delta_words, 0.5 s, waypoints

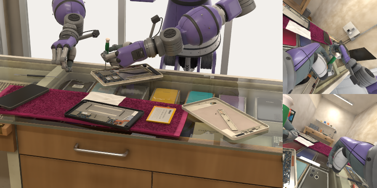R -225 506 1347, 4 82 -57, -22 -55 -81, 0, tips 17 40 106, 19 53 108, 7 44 71, -10 41 63. L -110 461 1427, -82 19 55, 50 -23 83, 2, tips 18 -34 106, 19 -57 108, 6 -45 65, -10 -43 57. Camera 538, 1 39 92, 100 -2 0

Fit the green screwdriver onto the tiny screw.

R right 0 open 1t500501500i500498499m500500500r500500500 L left 4 near 1 close 2t500498499i501504497m500500500r500500500
